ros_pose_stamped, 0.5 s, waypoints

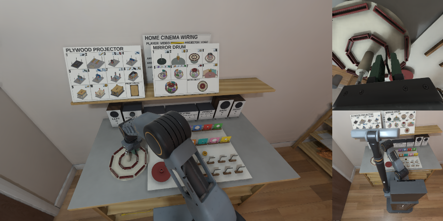R 465 299 103, 1 0 -100, 71 -70 0, 17. Base. Head -6 39. Camera 25 158 740, 77 -8 -63, -10 -100 0
pose: {position: {x: 0.4646, y: 0.2995, z: 0.1032}, orientation: {x: 0.923, y: 0.386, z: 0.002, w: 0.001}}
gripper: {position: 0.0170}
base: {forward: 0.0000, left: 0.0000, turn_left: 0.000}
head: {pan: -0.100, tilt: 0.682}

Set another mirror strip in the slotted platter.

pose: {position: {x: 0.4646, y: 0.2995, z: 0.1232}, orientation: {x: 0.923, y: 0.386, z: 0.002, w: 0.001}}
gripper: {position: 0.0160}
